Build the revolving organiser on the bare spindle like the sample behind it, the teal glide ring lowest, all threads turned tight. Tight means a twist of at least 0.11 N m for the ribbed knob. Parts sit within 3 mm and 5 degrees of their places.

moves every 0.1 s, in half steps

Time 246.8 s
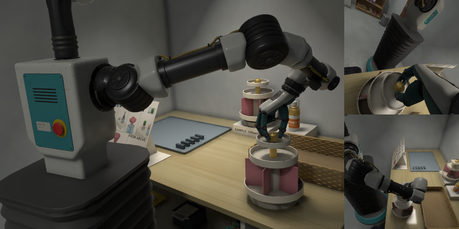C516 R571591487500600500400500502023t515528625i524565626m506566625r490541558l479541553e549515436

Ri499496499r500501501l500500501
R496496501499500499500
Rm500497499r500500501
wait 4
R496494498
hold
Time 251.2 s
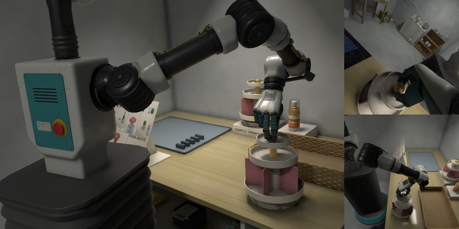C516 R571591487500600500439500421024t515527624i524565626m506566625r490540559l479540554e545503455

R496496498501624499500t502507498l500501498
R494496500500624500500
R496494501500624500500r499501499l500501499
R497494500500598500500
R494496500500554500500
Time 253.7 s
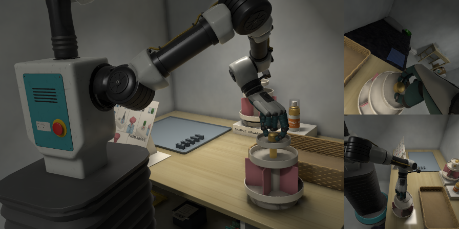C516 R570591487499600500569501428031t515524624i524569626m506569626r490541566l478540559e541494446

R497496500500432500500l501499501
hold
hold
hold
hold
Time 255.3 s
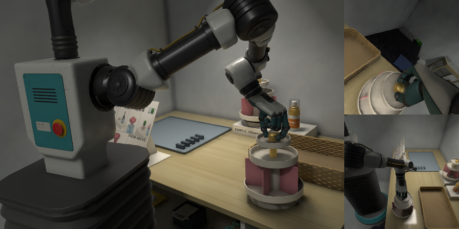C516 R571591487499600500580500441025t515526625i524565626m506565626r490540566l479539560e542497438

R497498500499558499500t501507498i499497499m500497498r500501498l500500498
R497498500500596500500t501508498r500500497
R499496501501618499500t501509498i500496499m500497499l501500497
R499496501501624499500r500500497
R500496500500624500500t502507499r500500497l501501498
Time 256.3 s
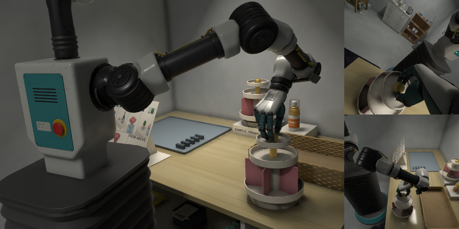C516 R571591487500600500418500443023t514527624i524566626m506565626r490540559l479540553e547507452

R497496497501624501500
R497496497500618500500
R496496498500580500500
Rt503507499r500501499l500501499
hold
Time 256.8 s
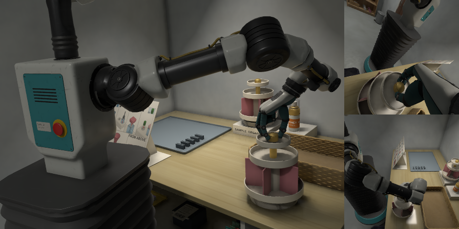C516 R571591487500600499400500505023t514527625i524565626m506565626r490541558l478541552e549515435

hold
hold
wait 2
R497494497
R496494496
hold
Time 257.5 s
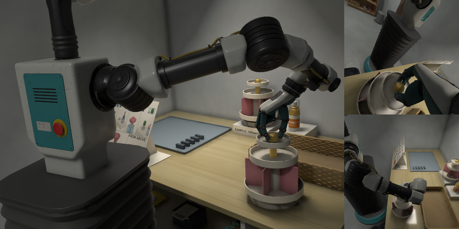C516 R571591487500600500400500505023t515527625i524565626m506565626r490542557l478541552e549516434

hold
R496494498500494500500t502506498i500497499m500498499
R496494498500484500500t501502500i500499500m500499500
R497494497500450500500t500499500i500501500m500501500
R497494497500418500500t500497500i500503500m500503500
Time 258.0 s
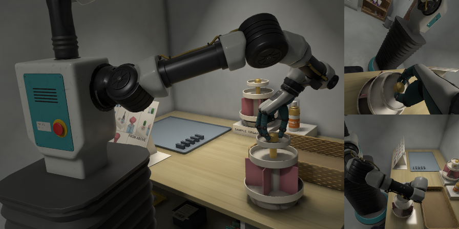C516 R571591486500600500401500484026t515526625i524566626m506566626r490542557l478541552e549514438

R496496498500396500500t500496500i500504500m500504500
R496496501500392500500
R497496500500392500500t500499500m500502500r500499502l500499501
R497496500500392500500t500501500r500500503
R496496498500392500500r500499503l501497503
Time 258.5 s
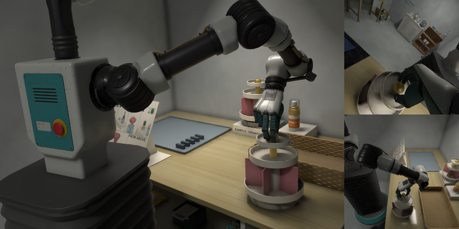C516 R571591487500600500452500412032t515523625i524570626m506570626r490541559l478540553e545504454

R496496498500392500500l501499505
R496496498500394500500i500499500r500500502
R497496500499394499500t500501500r500500502
R497496500499394499500l500500502
R499496499500394500500r500500502l500500502
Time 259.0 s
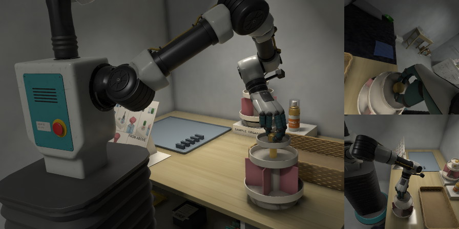C516 R570591487500600500531500405031t515524625i524569626m506570626r490541562l479539558e541495452

R499496499500392500500r500500502
R497496500500400500500
R496496501500434497500r500500502
R497498500500470497500
R499498501
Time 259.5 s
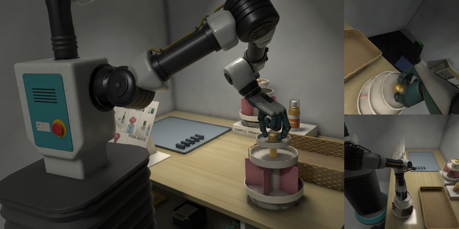C516 R570591486500600500583500444030t515524625i524569626m506570626r490541565l479539559e542498436

hold
hold
R497496500500504500500t500507500i500493500m500494500
R499496499500508500500
R499496499500514500500i500493499m500494499
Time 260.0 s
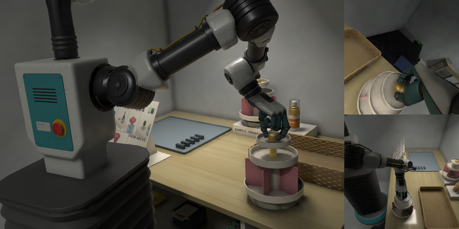C516 R570591487500600500581500442025t515526625i525565626m506566626r490541565l479539559e542498437

R497498500500524500500t500505499i499497499m500498499
R497498500500558500500t501510497i499495498m500497498r500500498l500500498
R497498500500596500500t501511497r500500497
R499496501500618500500t501510498l501500497
R497496500500622500500r500500497
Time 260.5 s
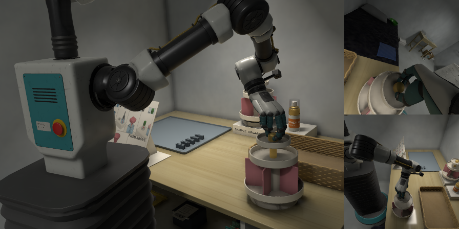C516 R570591487500600500528500404023t514527625i525565626m507566625r491541563l479539557e541495451

R499496499501624501500t502509498r499500497l501501498
R497496497500624500500t503509498l500500498
R497496497500624500500i498495499r500500497l500500498
R497496497500624500500
R497496497501624499500t503509498r500501498l500501498
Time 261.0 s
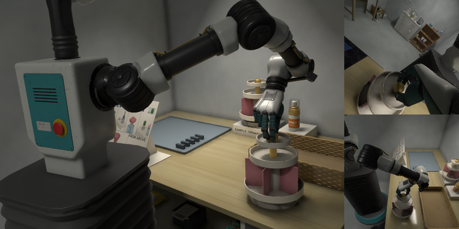C516 R571591487500600500431500427024t514527625i524565626m506566625r490540559l479540554e546504454

R497496497501624499500
R497494497501624499500
R497496497501618501500r500501499l500501499
R496496498501578501500
R494496500501534501500
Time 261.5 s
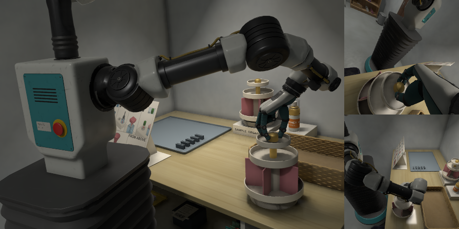C516 R571591487499600500400499504024t514527625i524566626m506566625r490542557l478541552e549515436

R494496500
hold
hold
R496496498501494499500t502505499i500497499m500499500
R496496498501482499500t499500500i500501500m500501500
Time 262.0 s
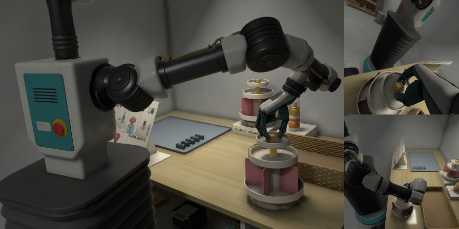C516 R571591487500600501400500503024t515527625i524566626m506566625r490542557l478542552e549516434

R496494498499450499500t500498500i500502500m500502500
R496496498499416499500t500496500i500504500m500504500
R497496500499398499500i500504500m500504500
R496496501500394500500m500502500
R497496500500392500500r500500502l501498502
